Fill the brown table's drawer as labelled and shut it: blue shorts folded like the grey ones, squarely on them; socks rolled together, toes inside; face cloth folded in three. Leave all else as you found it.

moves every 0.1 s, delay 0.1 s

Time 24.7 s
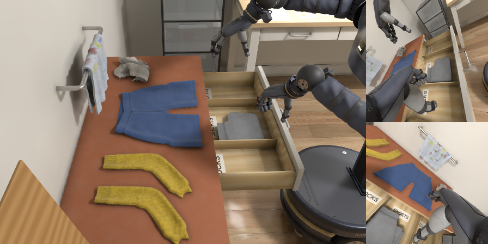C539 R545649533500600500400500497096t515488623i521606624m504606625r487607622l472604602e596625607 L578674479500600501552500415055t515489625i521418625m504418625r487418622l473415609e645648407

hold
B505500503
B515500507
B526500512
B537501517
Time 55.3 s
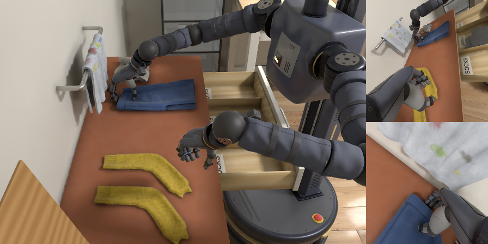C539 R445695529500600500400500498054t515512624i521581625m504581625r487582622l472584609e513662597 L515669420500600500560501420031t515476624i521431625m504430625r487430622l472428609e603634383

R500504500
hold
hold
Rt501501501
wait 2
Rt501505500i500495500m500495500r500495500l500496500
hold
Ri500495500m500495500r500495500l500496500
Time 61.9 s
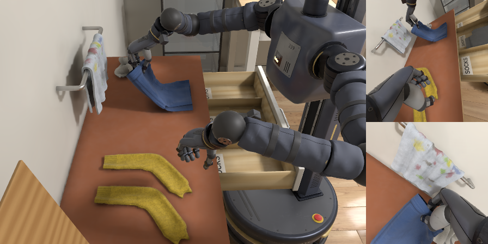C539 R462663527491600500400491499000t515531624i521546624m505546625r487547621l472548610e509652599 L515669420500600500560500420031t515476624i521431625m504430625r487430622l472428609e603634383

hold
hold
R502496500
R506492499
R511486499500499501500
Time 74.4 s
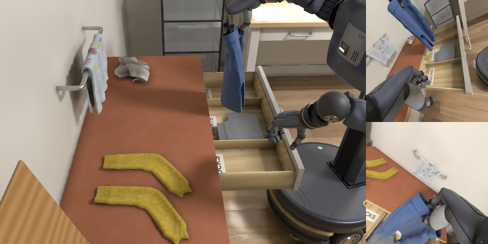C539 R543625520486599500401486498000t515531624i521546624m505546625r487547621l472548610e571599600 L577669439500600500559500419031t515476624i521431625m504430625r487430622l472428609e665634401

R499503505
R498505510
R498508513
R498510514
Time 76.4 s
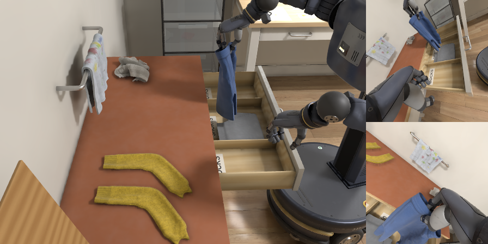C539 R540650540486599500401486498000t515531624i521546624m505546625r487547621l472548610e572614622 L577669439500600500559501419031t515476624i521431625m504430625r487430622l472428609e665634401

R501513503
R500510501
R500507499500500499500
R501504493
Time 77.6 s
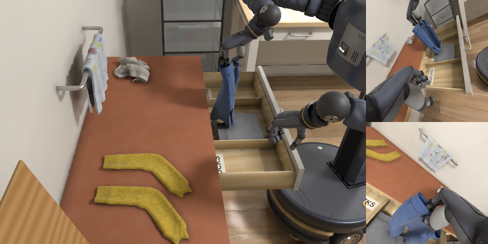C539 R544660527490599500401490498000t515531624i521546624m505546625r487547621l472548610e567617608 L577670439500600500559500419031t515476624i521431625m504430625r487430622l472428609e665634401

R508503486
R509503487
R510502488500500499500
R508502491
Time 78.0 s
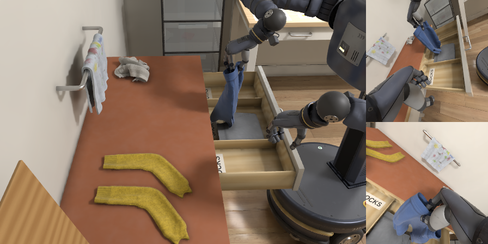C539 R547661522490600500400490498000t515531624i521546624m505546625r487547621l472548610e566617603 L577669440500600500559500419031t515476624i521431625m504430625r487430622l472428609e665634401

R505501495
R502500498
hold
R500500500
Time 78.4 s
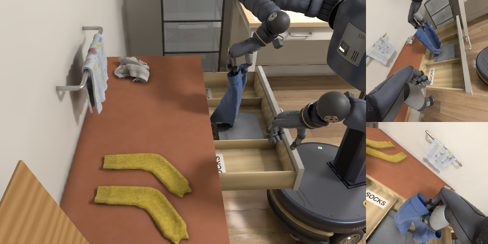C539 R549662519491600500400491498000t515531624i521546624m505546625r487547621l472548610e566618600 L577670439500600500559500419031t515476624i521431625m504430625r487430622l472428609e665634401

hold
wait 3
R499498500
R495490502499500501500
R490482504499500502500
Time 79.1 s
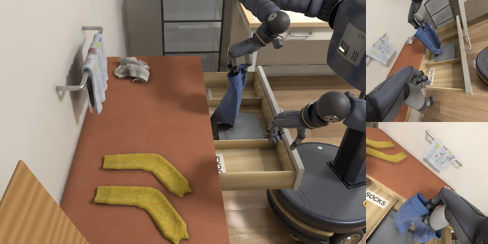C539 R549662519491600500400491498000t515531624i521546624m505546625r487547621l472548610e566618600 L577669439500600500559500419031t515476624i521431625m504430625r487430622l472428609e665634401

R488478504500500502500
R487477504500500502500
R487478504500501502500e503487504
R488479504500501502500
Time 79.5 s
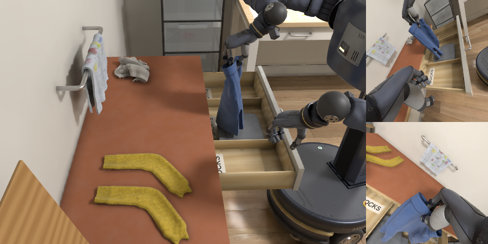C539 R544653521488599500401488498000t515531624i521546624m505546625r487547621l472548610e567614602 L577669439500600500559500419031t515476624i521431625m504430625r487430622l472428609e665634401

R493487503500500502500
hold
hold
hold
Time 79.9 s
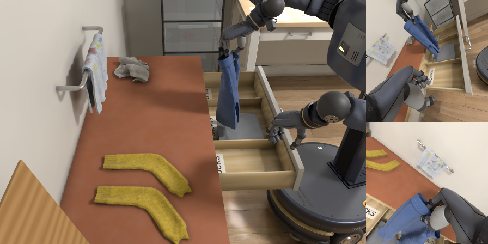C539 R541648522486599499401486499000t515531624i521546624m505546625r487547621l472548610e567611603 L577669439500600500559500419031t515476624i521431625m504430625r487430622l472428609e665634401

R501500499
R502500500 L500500501 B501500498
R503499500 L499500501 B503500497
R504499500 L498500502500501500500 B505500495
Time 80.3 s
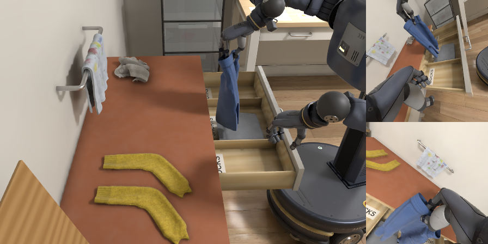C539 R541648522486599500401486499000t515531624i521546624m505546625r487547621l472548610e567611603 L577669440500600500559501419031t515476624i521431625m504430625r487430622l472428609e664634401

R506500499500499500500 L497500503 B506500494
R508500498 L497500503 B507500492
R510500497500499499500 L498499502 B509500491
R511500496500499499500 L498500502500501500500 B510500490
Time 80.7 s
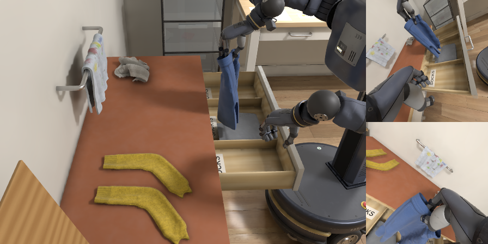C539 R541648523486599500401486500000t515531624i521546624m505546625r487547621l472548610e566611604 L572670442500600500557501418031t515476624i521431625m504430625r487430622l472428609e659634401

R511500494500498500500 L498500502 B511500489
R513500493500498500500 L499500502 B512500488
R514499493500498500500 L499499502 B514500487
R515499493500498500500 L498500502 B514500486
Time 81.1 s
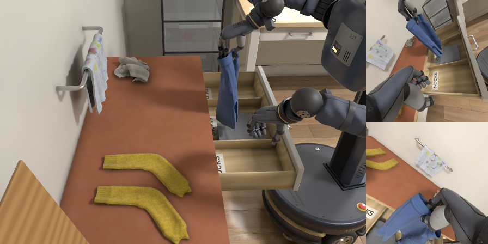C539 R541648524486599500401486501000t515531624i521546624m505546625r487547621l472548610e562610604 L562669445500600500553501415031t515476624i521431625m504430625r487430622l472428609e645634401

R515500492500497500500 B515500486
R516500491500497500500 L499500502500501500500 B516500485
R517499490500497500500e500494490 B516500484
R517500490500497499500 L499500501 B516500484
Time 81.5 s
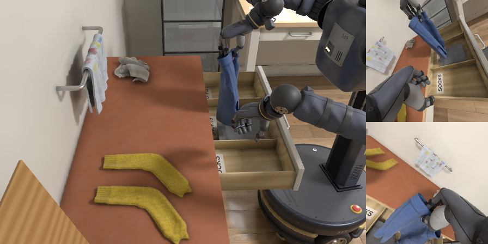C539 R540648525486599500401486501000t515531624i521546624m505546625r487547621l472548610e559610604 L553669449500600500549501413031t515476624i521431625m504430625r487430622l472428609e635634401

R518500490500497499500 B516500484
R518499490500497500500 L500499501 B517500484
R518499489500497500500 B517500483
R517499489500497500500 L499500501 B516500484
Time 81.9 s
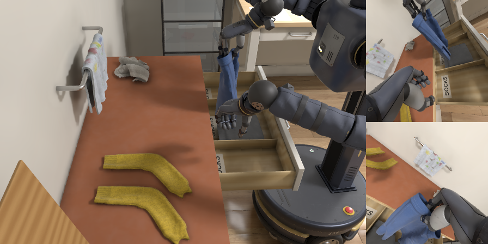C539 R541648525486599500401486501000t515531624i521546624m505546625r487547621l472548610e555608604 L541669454500600501545501411031t515476624i521431625m504430625r487430622l472428609e621635402

R517500489500497500500 B516500484
R517499490500497500500 L501500500 B516500485
R516500489500497500500 L501500499 B515500485
R515500490500497500500 L501500499 B514500486
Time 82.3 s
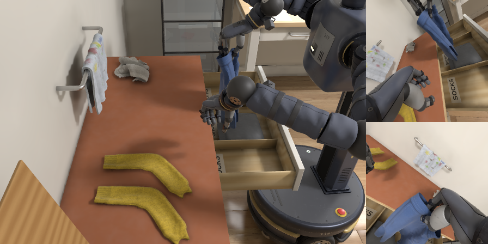C539 R540648525486599500401486501000t515531624i521546624m505546625r487547621l472548610e550608602 L530669459500600501540501409031t515476624i521431625m504430625r487430622l472428609e607635403

R515499490500497500500 L502499499 B513500487
R513499491500497499500 L502499498 B512500488
R512500491500497499500 L501500498500499500500 B511500489
R511500491500498500500 L501500498 B510500491
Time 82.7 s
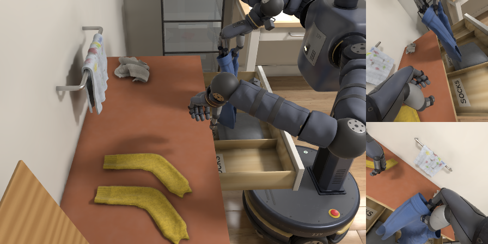C539 R540648524487599500401487501000t515531624i521546624m505546625r487547621l472548610e546607601 L521669463500600501536501407031t515476624i521431625m504430625r487430622l472428609e595635404

R510500492500498500500 L502500498 B508500492
R508499493500498500500 L502500497 B507500493
R507499495 L502499498 B506500494
R505499496499499500500 L502499498500499500500 B504500496
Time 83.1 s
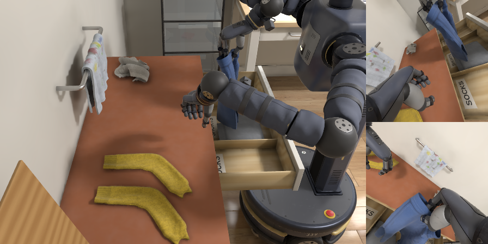C539 R540648523486599500401486500000t515531624i521546624m505546625r487547621l472548610e544607599 L516670465500600501535501406031t515476624i521431625m504430625r487430622l472428609e591635405

R503500496500498500500 L502500497 B503500498
R502500496e501495498 L503500496500499500500
R501499497e501496498 L502500497
R501499498 L501500498
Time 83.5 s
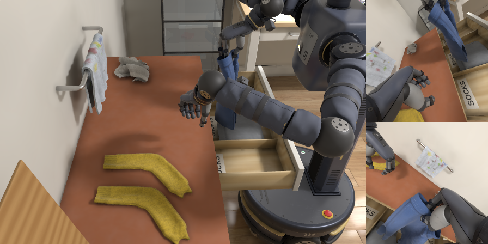C539 R540648522486599500401486499000t515531624i521546624m505546625r487547621l472548610e543606598 L515669465500600501535501406031t515476624i521431625m504430625r487430622l472428609e589634404

hold
hold
hold
hold
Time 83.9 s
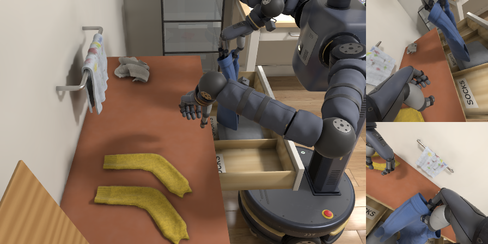C539 R540648522486599500401486499000t515531624i521546624m505546625r487547621l472548610e543606598 L515669464500600501536501407031t515476624i521431625m504430625r487430622l472428609e590635404

hold
hold
hold
hold
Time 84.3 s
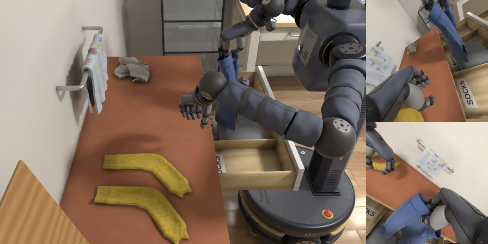C539 R540648522486599500401486499000t515531624i521546624m505546625r487547621l472548610e543606598 L516670464500600501536501407031t515476624i521431625m504430625r487430622l472428609e590635404

hold
hold
hold
hold
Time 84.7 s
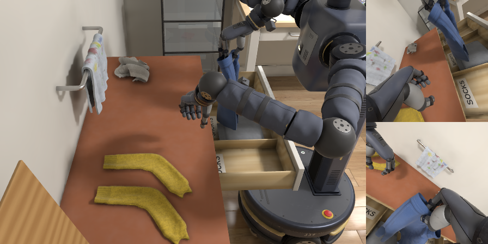C539 R540648522486599500401486499000t515531624i521546624m505546625r487547621l472548610e543606598 L516670464500600501536501407031t515476624i521431625m504430625r487430622l472428609e590635404

hold
hold
hold
R497500500e501497502
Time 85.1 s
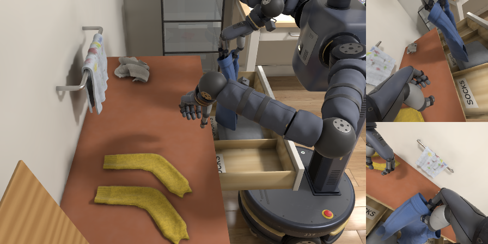C539 R540648522486599500401486499000t515531624i521546624m505546625r487547621l472548610e543606598 L515670464500600501536501407031t515476624i521431625m504430625r487430622l472428609e590635404

R492501500e503492504
R486502501e504490507
R480503501e505489508
R477504501e505489508
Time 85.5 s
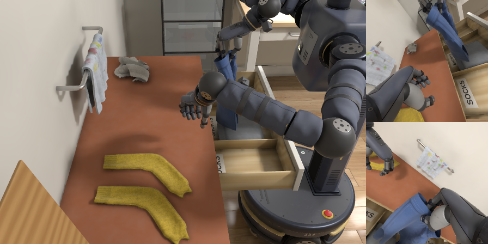C539 R536649522486599500401486499000t515531624i521546624m505546625r487547621l472548610e545602600 L516670464500600501536501407031t515476624i521431625m504430625r487430622l472428609e590635404

R476505501e502496506
R476506500e499503505
R476507500
R476507501
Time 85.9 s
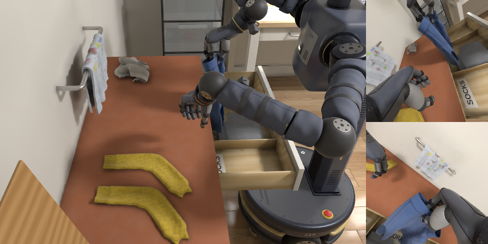C539 R527651522487599500401487499000t515531624i521546624m505546625r487547621l472548610e545601602 L516669464500600501536501407031t515476624i521431625m504430625r487430622l472428609e590634404

R477507501
R478507500
R478507500
R477508500e497512501
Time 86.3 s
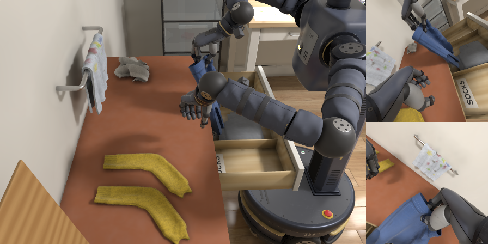C539 R515654522487599500401487499000t515531624i521546624m505546625r487547621l472548610e544606603 L516670464500600501536501407031t515476624i521431625m504430625r487430622l472428609e590634404

R477509501
R478509501
R479509500
R479510500500500500500
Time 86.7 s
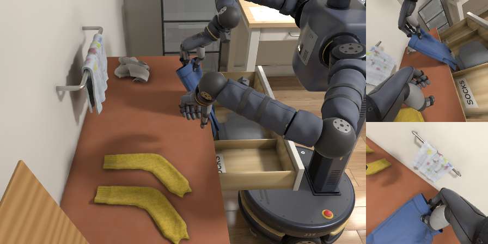C539 R506658522487599500401487499000t515531624i521546624m505546625r487547621l472548610e543610603 L515670464500600501536501407031t515476624i521431625m504430625r487430622l472428609e590635404

R478511500500500499500
R478512500
R479512500
R479513500
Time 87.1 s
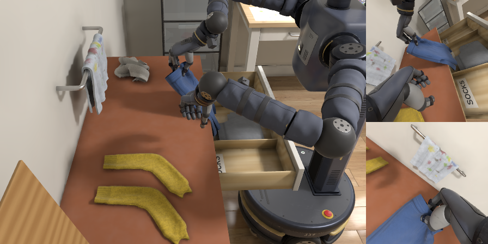C539 R497663522488599500401488499000t515531624i521546624m505546625r487547621l472548610e542614602 L515670464500600501536501407031t515476624i521431625m504430625r487430622l472428609e590635404

R479513501500500499500
R479513500e499506496
R479513500
R480513500499500500500
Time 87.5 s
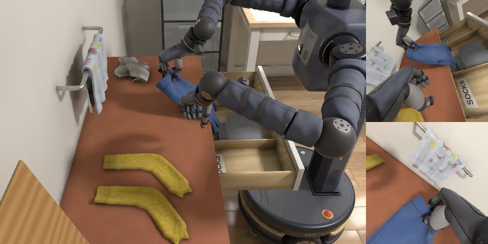C539 R487669522489599500401489499000t515531624i521546624m505546625r487547621l472548610e541618600 L515669464500600501536501407031t515476624i521431625m504430625r487430622l472428609e590635404

R480513500
R479513500500500499500
R479513500
R480513500500500499500
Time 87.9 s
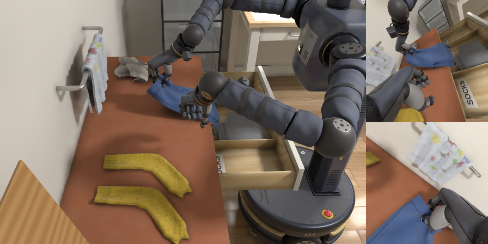C539 R477676521491600500400491499000t515531624i521546624m505546625r487547621l472548610e540623595 L515670464500600501536501407031t515476624i521431625m504430625r487430622l472428609e590635404

R480513500
R480514501500500499500
R480514500
R480514500500500499500e500507484
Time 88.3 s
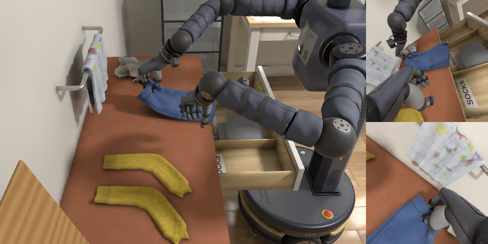C539 R469681521492600500400492499000t515531624i521546624m505546625r487547621l472548610e540627591 L516670464500600501536501407031t515476624i521431625m504430625r487430622l472428609e590635404

R480513500
R481513500499500499500
R483513500
R486509500500500500500e503513485
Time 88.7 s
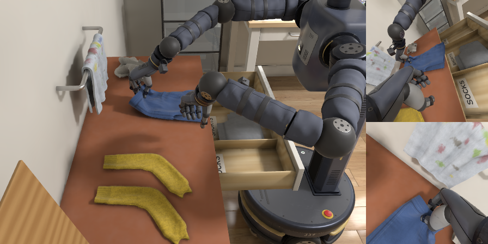C539 R460688521495600500400495499000t515531624i521546624m505546625r487547621l472548610e541632581 L516670464500600501536501407031t515476624i521431625m504430625r487430622l472428609e590635404

R492506500e502512490
R497503501
R499501501
hold
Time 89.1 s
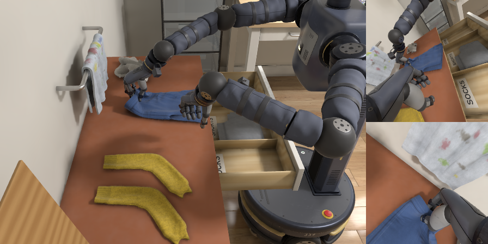C539 R457690521495600500400495498000t515531624i521546624m505546625r487547621l472548610e541635579 L516670464500600501536501407031t515476624i521431625m504430625r487430622l472428609e590634404

hold
hold
R499501500t504537483i497483491m500492495r500502501l500502500
R498502500500500501500t502520493i499502500m499507500r499513502l498511502
Rt500494500i501524503m499521501r499522502l498524501
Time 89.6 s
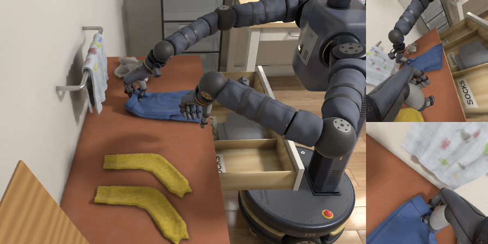C539 R456691521494600500400494499000t515532624i521547625m505548625r487551622l472551610e541636578 L516670464500600501536501407031t515476624i521431625m504430625r487430622l472428609e590634404

R499502500500500501500t500481501i501531501m499530501r500530501l501530499
R499503500500500502500t500475502i499528499m499525500r501520499
R499503500t500483501i499516498m500516499r501511498
Rt500495499i499505499r501504498l501504499
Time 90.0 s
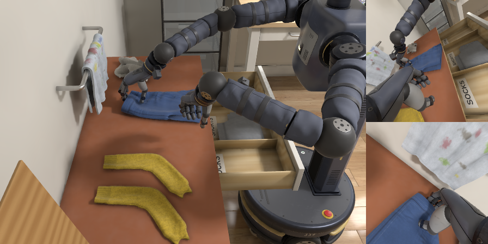C539 R456692521492600500400492499050t515513625i521579625m504578625r487578622l472580609e541637578 L515670464500600501536501407031t515476624i521431625m504430625r487430622l472428609e590634404

Rt500501500m500502500
Rl500501500
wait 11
R500500501
hold
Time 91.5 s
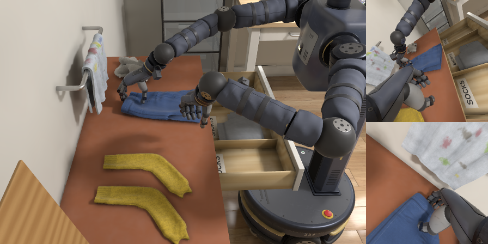C539 R456692521492600500400492499050t515514625i521579625m504580625r488580621l472582609e541637578 L515670464500600501536501407031t515476624i521431625m504430625r487430622l472428609e590634404

hold
hold
R500493500500499501500
R501485501500498502500
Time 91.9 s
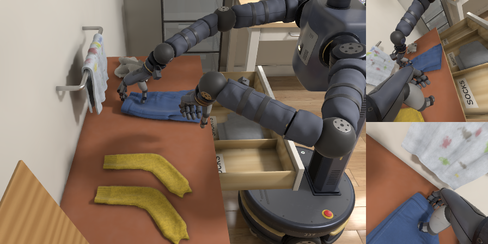C539 R456692521492600500400492498050t515514625i521579625m504580625r488580621l472582609e541637578 L515670464500600501536501407031t515476624i521431625m504430625r487430622l472428609e590634404

R502474502500497503500
R503468503500494504500
R504474504500491503500
R505487505500488501500
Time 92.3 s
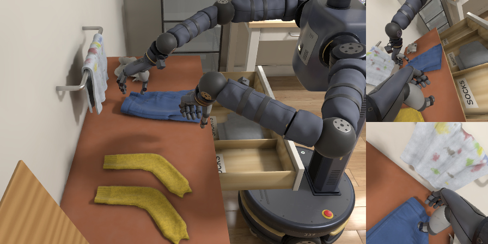C539 R456681522487599499401487491050t515514625i521579625m504580625r488580621l472582609e540632585 L516670464500600501536501407031t515476624i521431625m504430625r487430622l472428609e590634404

R505495506501486499500e500497520
R506498507501484498500e501498521
R508499508501483498500e502499523
R509499509501483498500e501501520
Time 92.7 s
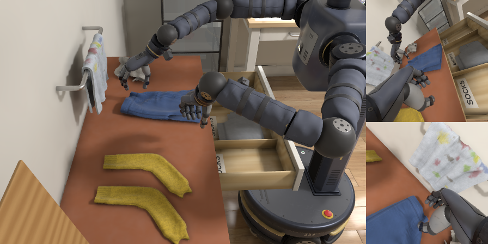C539 R459678525489599498406489466050t515514625i521579625m504580625r488580621l472582609e540630596 L516670464500600501536501407031t515476624i521431625m504430625r487430622l472428609e590635404

R510499510501483498500e503502522
R511499511501483498500e503501521
R512500512501483498500
R513498512501483498500
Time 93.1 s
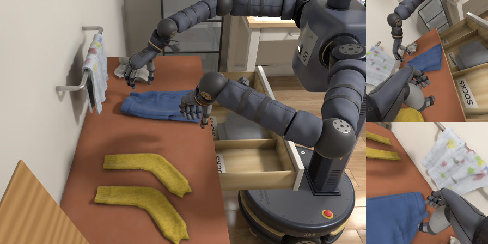C539 R463678529491600497416491446050t515514625i521579625m504580625r488580621l472582609e541631603 L515670464500600501536501407031t515476624i521431625m504430625r487430622l472428609e590635404

R515500514501484498500
R515500515501483498500
R516499516502483498500
R518499517502483498500
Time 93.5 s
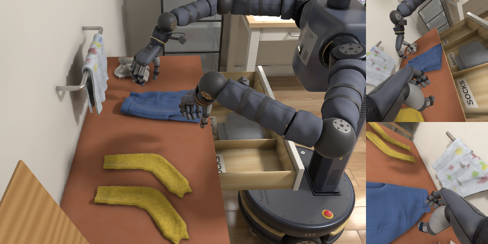C539 R471678536495600498435495425050t515514625i521579625m504580625r488580621l472582609e543633614 L515670464500600501536501407031t515476624i521431625m504430625r487430622l472428609e590635404

R520500517501483498500
R520500519501483498500
R520500519502484498500
R520501518502485498500
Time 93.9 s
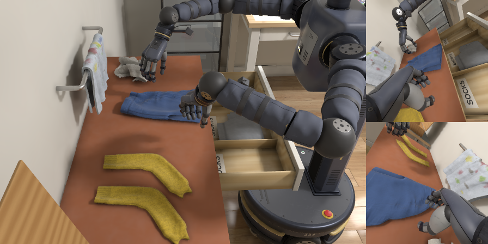C539 R478677543497600499453498412050t515514625i521579625m504580625r488580621l472582609e545635620 L516670464500600501536501407031t515476624i521431625m504430625r487430622l472428609e590635404

R515500514501489498500
R510500509500493499500e504497509
R504500504e502498504
R501500501e500500500
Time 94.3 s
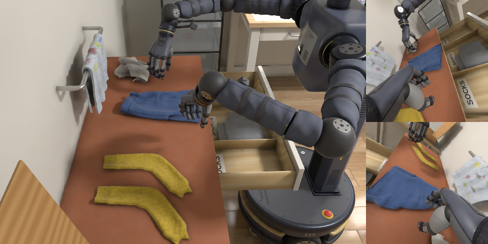C539 R484678549499600499466499406050t515514625i521579625m504580625r488580621l472582609e548636626 L515669464500600501536501407031t515476624i521431625m504430625r487430622l472428609e590635404

hold
hold
R501500500500499500500t500501500r500498500l500498500 L496500506500501500500t500503500i500497500m500498500r500497500l500497500
R502500500t500507499i500497500m500498500 L491500512500503500500
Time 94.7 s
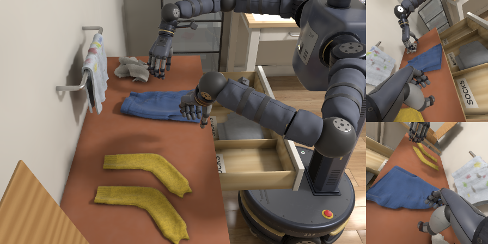C539 R484678549499600500467499406050t515514625i521579625m504580625r488580621l472582609e548636626 L515670465500600501535501406031t515476624i521430625m504430625r487430622l472428609e589634405

R502501499500498499500t500502500i500498500 L483501522500505500500m500498500
R503501498501497499500t500509499i500495500m500497500 L477502530500507500500
R504502496501497500500t500498500i500499500m500499500 L475504533500509500500
R505503495500497500500 L476505532500509500500
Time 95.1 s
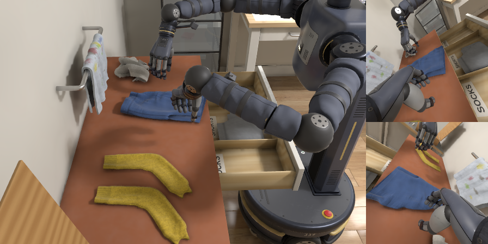C539 R485678548500600500470500405042t515520624i521576625m504577625r488578621l472580609e548636625 L507670475501600501527501404036t515479624i521428625m504428625r487427622l472426609e580636410

R506504495500497500500i500502500 L477507531500509501500
R506504494500497500500 L478509529499509501500
R506505493500496500500 L480510527499509501500
R506506493500496500500 L481511525500508500500
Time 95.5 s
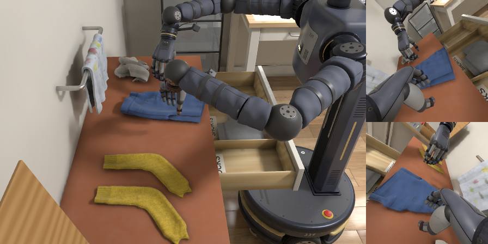C539 R488680546500600500474500403046t515517624i521577625m504577625r488578621l472580609e548637625 L497674488500600500513500401036t515479624i521428625m504428625r487427622l472426609e565638423

R507507493500497500500 L483513523500509500500
R507508493500497500500 L484515521500510501500
R507512492500497499500 L486520518500510501500e484505527
R507515491500497499500 L488524515500511500500e487506527
